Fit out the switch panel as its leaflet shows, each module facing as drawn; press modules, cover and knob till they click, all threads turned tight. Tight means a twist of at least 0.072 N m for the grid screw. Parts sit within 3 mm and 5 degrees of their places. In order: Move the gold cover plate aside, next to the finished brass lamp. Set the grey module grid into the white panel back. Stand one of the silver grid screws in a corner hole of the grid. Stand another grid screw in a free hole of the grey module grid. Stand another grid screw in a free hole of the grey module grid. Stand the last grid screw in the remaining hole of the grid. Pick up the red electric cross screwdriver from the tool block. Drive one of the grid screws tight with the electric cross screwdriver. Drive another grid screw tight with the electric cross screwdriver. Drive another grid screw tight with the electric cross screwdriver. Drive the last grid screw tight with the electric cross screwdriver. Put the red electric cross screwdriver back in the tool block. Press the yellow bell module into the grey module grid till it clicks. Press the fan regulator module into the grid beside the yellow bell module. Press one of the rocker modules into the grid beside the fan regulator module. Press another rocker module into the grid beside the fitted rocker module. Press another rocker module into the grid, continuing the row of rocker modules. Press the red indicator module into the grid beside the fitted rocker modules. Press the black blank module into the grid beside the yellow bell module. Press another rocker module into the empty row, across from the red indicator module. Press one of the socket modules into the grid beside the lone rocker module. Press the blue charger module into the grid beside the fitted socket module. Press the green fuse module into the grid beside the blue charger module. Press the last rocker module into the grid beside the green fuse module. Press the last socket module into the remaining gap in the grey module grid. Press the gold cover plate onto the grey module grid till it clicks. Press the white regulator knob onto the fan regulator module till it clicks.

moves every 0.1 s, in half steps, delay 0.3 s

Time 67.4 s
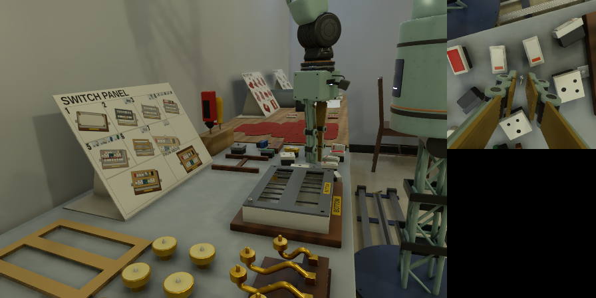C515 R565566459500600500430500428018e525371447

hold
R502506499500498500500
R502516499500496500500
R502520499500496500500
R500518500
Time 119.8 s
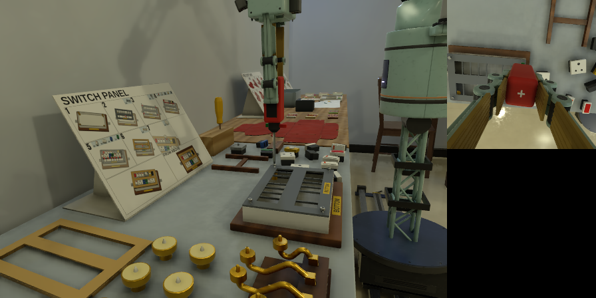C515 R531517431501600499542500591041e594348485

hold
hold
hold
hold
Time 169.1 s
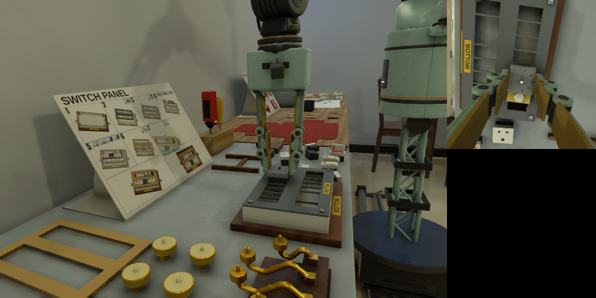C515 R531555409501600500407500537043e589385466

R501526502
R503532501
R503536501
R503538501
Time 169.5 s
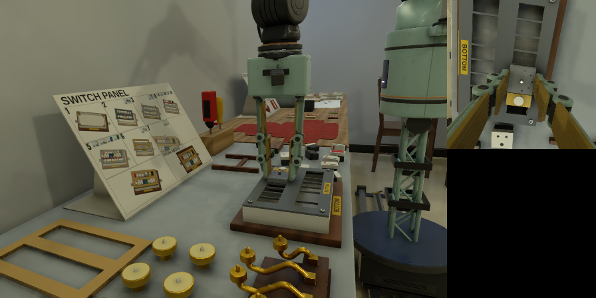C515 R531557409500600500407500537043e589387466

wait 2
R500520500500500500508
R500506500500500500510
R500502500
hold
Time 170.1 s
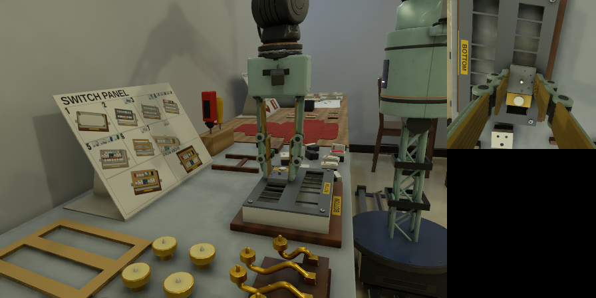C515 R531557409500600500407500537043e589387466

hold
R500496500
R500488500
R504478502
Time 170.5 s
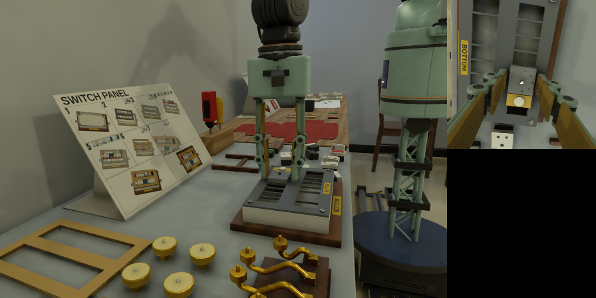C515 R531558409500600500407500537054e589387466

R515460517
R532450535500502500500
R558460563500506500500
R580482585502510499500
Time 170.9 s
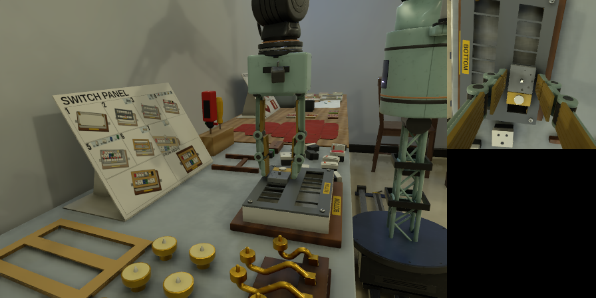C515 R531554410500600499407500537054e590382467

R589500596503512498500
R590504598503510498503
R590508598504510495500
R590510598504512495500
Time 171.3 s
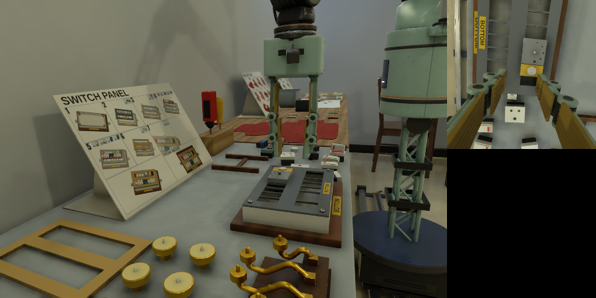C515 R542548422499600498409499541054e593368471

R588512599504512495500
R585518594504510495500
R572532578504508495500
R552546557504506495500
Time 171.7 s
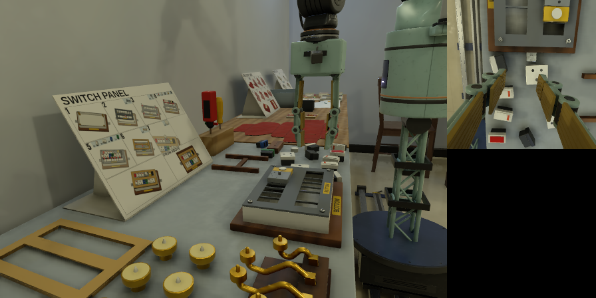C515 R561549442498600498412499548057e596356475

R528544532
R512534512
R503520501
R500514500
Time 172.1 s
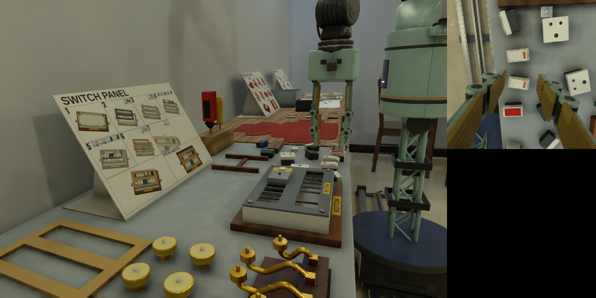C515 R576555459498600499415499553057e596355477

hold
R500502500
hold
hold
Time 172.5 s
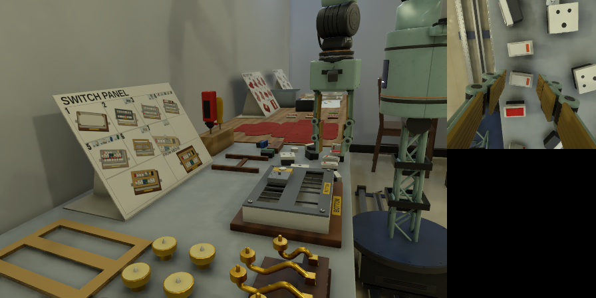C515 R578560461500600500416500553057e594360475

R500512500
R500522500
R500524500
R500518500500500500478
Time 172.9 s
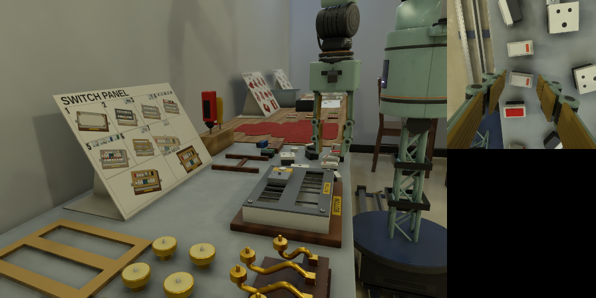C515 R578561461500600500416500554057e594360475

R502510499
hold
hold
hold
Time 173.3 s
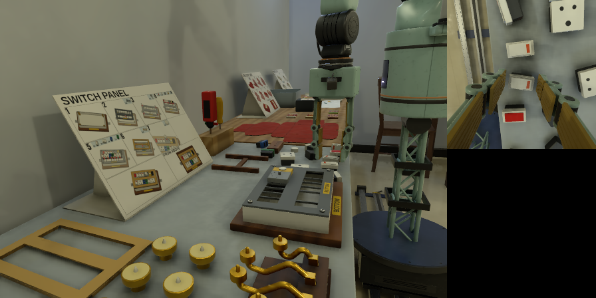C515 R578565461500600500416500554057e592364474

hold
R500498500
R498490501
R496478498
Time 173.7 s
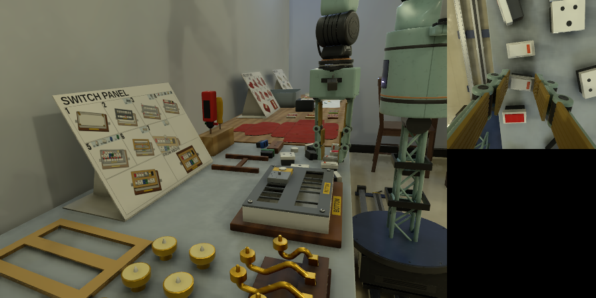C515 R578565460500600500416500554044e593364474

R489458486
R475444469500498500500
R451444441502494499500
R431458418502492499500
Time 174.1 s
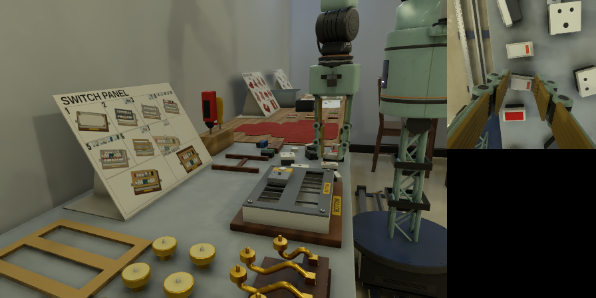C515 R577561459500600500416500554043e594360475

R418470404500492500500
R415474404498492501500
R417476403495490503500
R418480400496490505500
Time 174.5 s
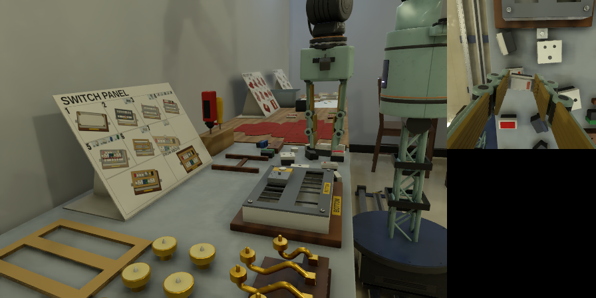C515 R566551446501600501413500550043e596356475

R416480401496490505500
R416480401496490505500
R416484401495490503500
R420490403495492503500
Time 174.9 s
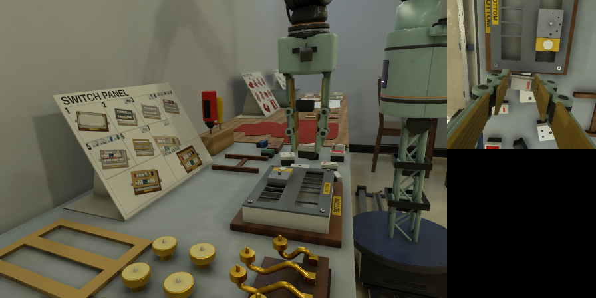C515 R546545423502600502410501543043e595366470

R432514420496494505500
R449534442
R472542468494498506500
R491534489
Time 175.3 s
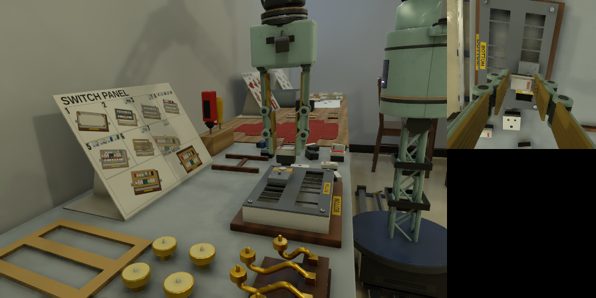C515 R531542405502600502407501538043e593377466

R500522500
R501514502
hold
hold
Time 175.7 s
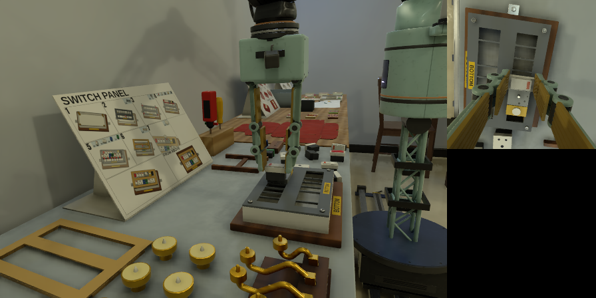C515 R527550399501600501407500537043e591390463

hold
R500512500
R499524498
R499530498
R500528500
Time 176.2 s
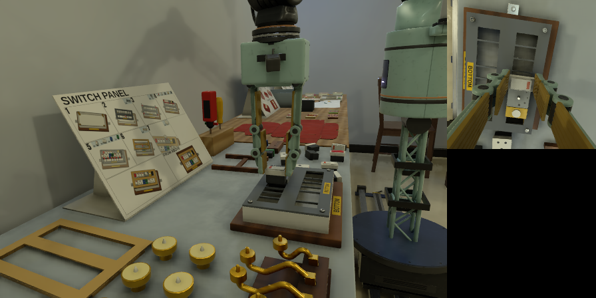C515 R527551399500600500407500537043e591390463

R500524500
R500522500
R501522502
R501530502
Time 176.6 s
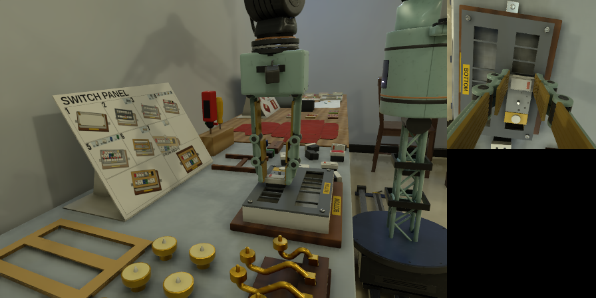C515 R527556399500600500407500537043e590395462

R501536502
R501540502
hold
hold
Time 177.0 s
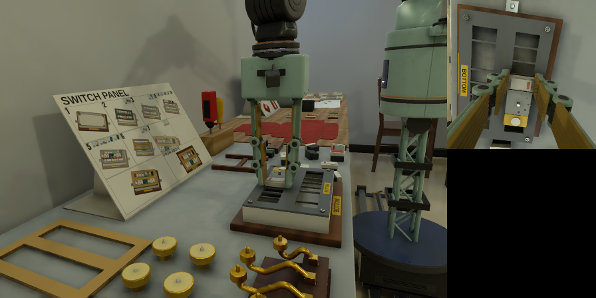C515 R527557399500600500407500537043e590396462

R500520500498500501508
R500504500500500500510
R500500500
hold
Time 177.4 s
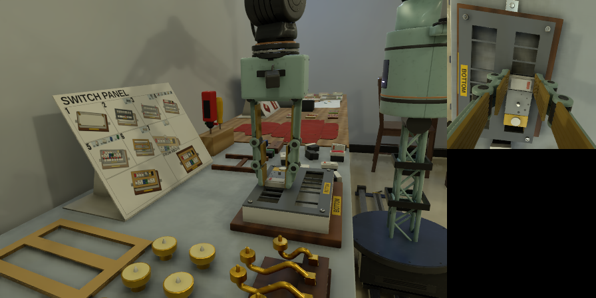C515 R527557399500600500407500537043e590396462

hold
R500498500
R500490500
R501478502
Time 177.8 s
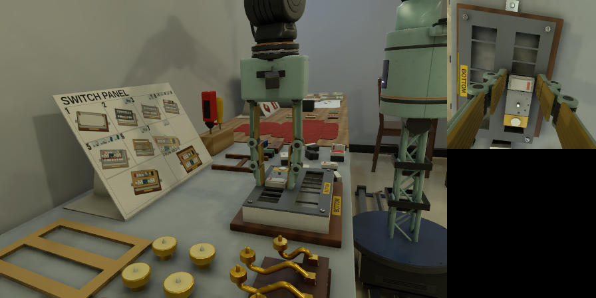C515 R527557399500600501407500537054e590396462

R513460513
R529450529
R555460558500498500500
R577482580500496500500
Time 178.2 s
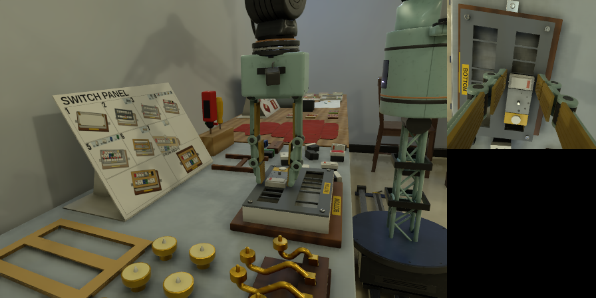C515 R527554400500600500407500537054e591390463

R589500592502496499500
R590504593502496496503
R590508593504496495500
R590510593504496495500
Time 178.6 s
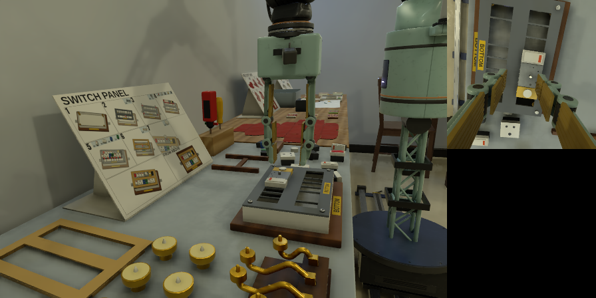C515 R537548411499600499406499535054e594375467

R590512591504496495500
R585520589
R568534572504498495500
R548546550
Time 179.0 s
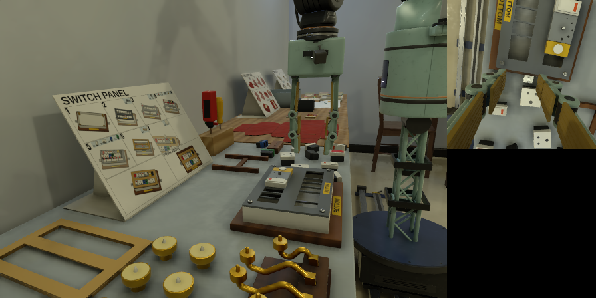C515 R556549430498600498405499533057e597360471

R527544526
R511532510
R503518501503498498500
R499512498
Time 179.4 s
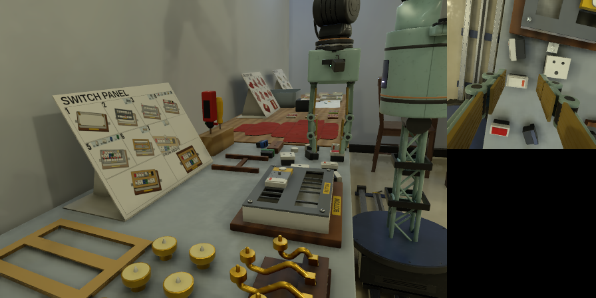C515 R571555446499600498405499531057e598358472

hold
hold
hold
hold
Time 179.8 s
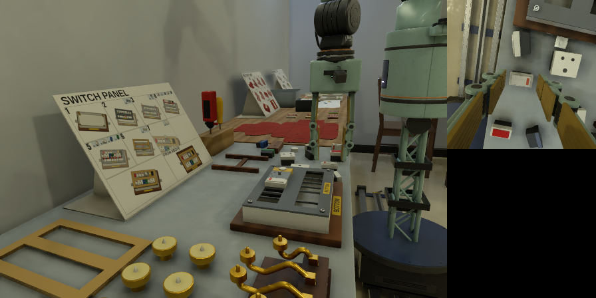C515 R572560447500600500405500530057e597362471

R500512500
R500522500
R500526500
R500518500500500500478
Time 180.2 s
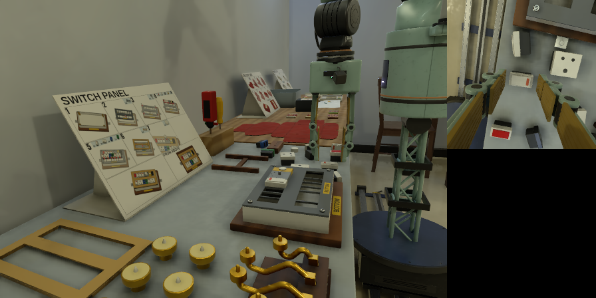C515 R572561447500600500405500530057e596363470

R500508500
hold
hold
hold
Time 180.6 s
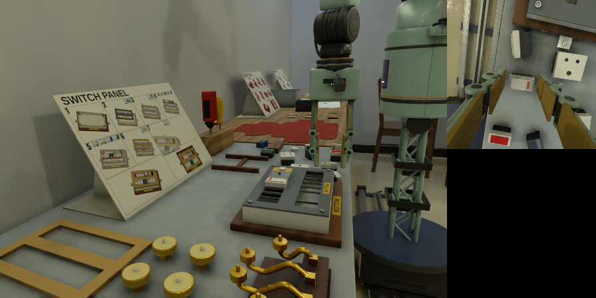C515 R572565447500600500405500530057e595367469

hold
hold
R501492502
R498478501
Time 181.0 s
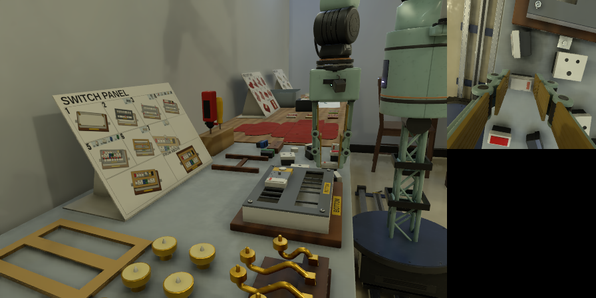C515 R572565447500600500405500530044e595367469

R491454496
R477436488500502500500
R442444472
R405462454502502499500
R389478438501504497500
